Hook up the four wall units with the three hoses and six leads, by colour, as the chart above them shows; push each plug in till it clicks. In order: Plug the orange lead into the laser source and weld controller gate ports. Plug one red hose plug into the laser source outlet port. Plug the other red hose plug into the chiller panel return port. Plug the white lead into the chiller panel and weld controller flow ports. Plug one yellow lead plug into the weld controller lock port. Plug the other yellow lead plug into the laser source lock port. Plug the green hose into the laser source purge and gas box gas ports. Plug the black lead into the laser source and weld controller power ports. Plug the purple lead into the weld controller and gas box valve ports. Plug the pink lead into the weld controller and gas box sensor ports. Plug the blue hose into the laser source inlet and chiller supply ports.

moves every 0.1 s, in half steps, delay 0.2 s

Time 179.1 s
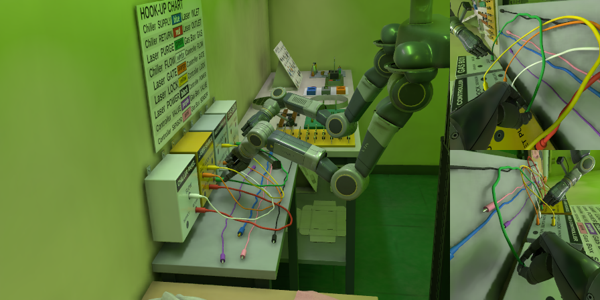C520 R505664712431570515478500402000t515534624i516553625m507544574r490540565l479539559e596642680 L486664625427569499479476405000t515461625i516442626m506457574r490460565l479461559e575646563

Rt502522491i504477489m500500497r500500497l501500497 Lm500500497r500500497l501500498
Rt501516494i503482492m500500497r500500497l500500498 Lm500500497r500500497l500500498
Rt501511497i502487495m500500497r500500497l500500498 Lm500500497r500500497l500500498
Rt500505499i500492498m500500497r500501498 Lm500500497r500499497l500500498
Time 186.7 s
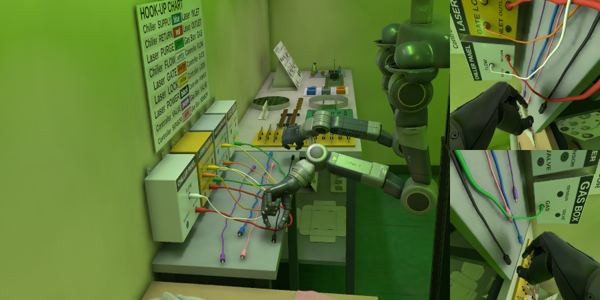C520 R553672709512570570403494523009t515530624i515564625m507544574r490541566l479539559e646655655 L519672555484571431598506483009t515470624i515436625m507456574r490460566l479461559e620655551

R502500501 L502498501
L502498501
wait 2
R501518498 L501518498
R501536498500498500500 L500536497
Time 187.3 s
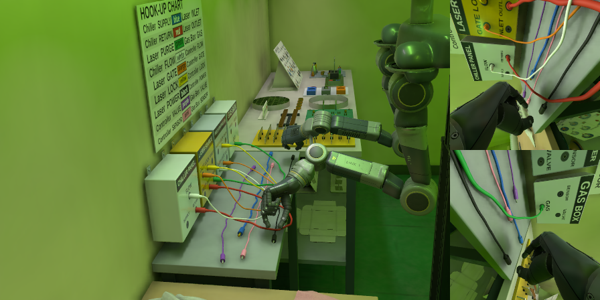C520 R553672709512571570403494523009t515530624i515564625m507544574r490541566l479539559e646655655 L519672556484571431598506483009t515470624i515436625m507456574r490460566l479461559e620655552

R501538498 L501540498
R502532501 L502534501500502500500
R503526500 L502526507
R503520500 L504516508
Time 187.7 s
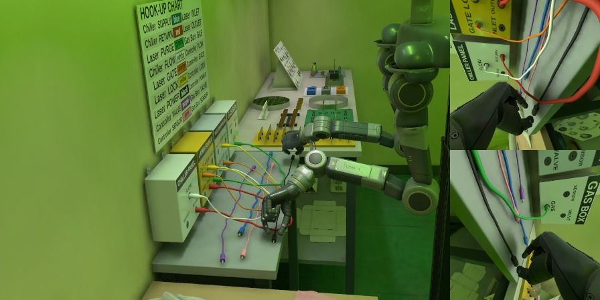C520 R553678709512571570403494522009t515530624i515564625m507544574r490541566l479539559e648654655 L519678555484571431598506483009t515470624i515436625m507456574r490460566l479461559e621655551

L504508505
L503504502
Rt503499500
Rt502503500i500497500 Lt502498501i500503501
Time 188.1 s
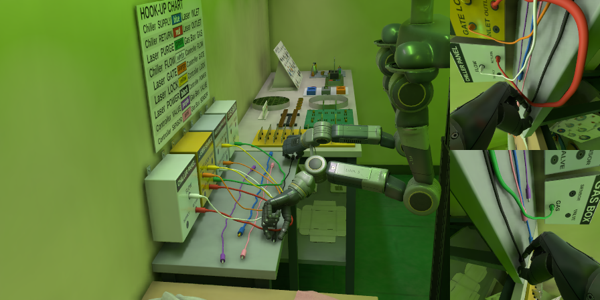C520 R553682709512570570403494522008t513531624i515564625m507544574r490541566l479539559e649654655 L519682557484570431598506483009t513470624i515436625m507456574r490460566l479461559e621655551

Rt502504500i500496500 Lt502497500i500504500
Ri500496500 Lt503496500i501505500
Rt502505500i500495500 Lt503494500i501507500
R500502500
